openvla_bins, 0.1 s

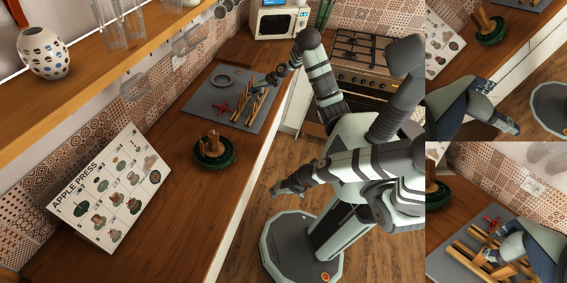R 221 -226 1257, -17 84 51, -91 -33 26, 15, tips 13 20 104, 13 59 106, 6 36 62, -8 34 55. L 276 194 867, 41 62 67, 83 5 -55, 81, tips 13 10 103, 18 -89 104, 3 -89 105, -11 -90 102. Base. Camera 941, -1 -66 -75

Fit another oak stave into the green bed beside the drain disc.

128 128 128 128 128 128 48 128 128 128 128 128 128 128 128 128 128 128 128 128 128 128 128 128 128 255 128 128 128 128 128 128 128 128 128 128 128 128 128 128 128
